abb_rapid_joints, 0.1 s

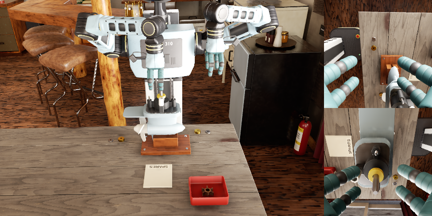R joints 124 15 -102 82 -58 92 65, 455 -15 273, 1 -1 -100, -100 0 -1, 50, tips 19 -31 116, 19 35 120, -19 35 121, -19 -34 120. L joints 137 54 -107 113 -57 100 57, 383 208 298, 1 0 -100, 100 -1 1, 55, tips 19 35 120, 19 -37 122, -19 -38 123, -19 38 123. Torso joints 654. Base. Camera 1439 32 714, -88 -3 -48, -1 100 -4
T_ROB_R: MoveAbsJ [123.9,14.9,-102.2,82.5,-57.9,91.9,64.6], vmax, fine, tool0;
T_ROB_R: g_MoveTo 50.0;
T_ROB_R: Set_thumb [18.8,-31.3,116.2];
T_ROB_R: Set_index [18.6,34.9,120.2];
T_ROB_R: Set_middle [-18.6,35.2,121.0];
T_ROB_R: Set_ring [-18.6,-34.3,119.7];
T_ROB_L: MoveAbsJ [137.2,54.3,-106.7,112.9,-57.1,100.2,57.2], vmax, fine, tool0;
T_ROB_L: g_MoveTo 55.3;
T_ROB_L: Set_thumb [19.0,34.5,119.7];
T_ROB_L: Set_index [18.6,-37.0,121.8];
T_ROB_L: Set_middle [-18.6,-37.9,122.9];
T_ROB_L: Set_ring [-18.6,38.3,123.3];
Set_torso [653.6];
Set_base [0.0,0.0,0.0];

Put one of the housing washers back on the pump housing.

T_ROB_R: MoveAbsJ [125.6,25.8,-103.0,92.7,-58.7,92.3,63.9], vmax, fine, tool0;
T_ROB_R: g_MoveTo 33.4;
T_ROB_R: Set_thumb [18.6,-23.1,109.4];
T_ROB_R: Set_index [18.6,24.6,110.4];
T_ROB_R: Set_middle [-18.6,25.4,110.1];
T_ROB_R: Set_ring [-18.6,-25.1,109.8];
T_ROB_L: MoveAbsJ [135.9,59.1,-107.8,119.4,-59.0,98.3,58.0], vmax, fine, tool0;
T_ROB_L: g_MoveTo 35.2;
T_ROB_L: Set_thumb [18.8,24.2,109.9];
T_ROB_L: Set_index [18.6,-25.5,110.4];
T_ROB_L: Set_middle [-18.6,-26.2,110.4];
T_ROB_L: Set_ring [-18.6,26.5,110.7];
Set_base [-0.2,0.1,0.0];
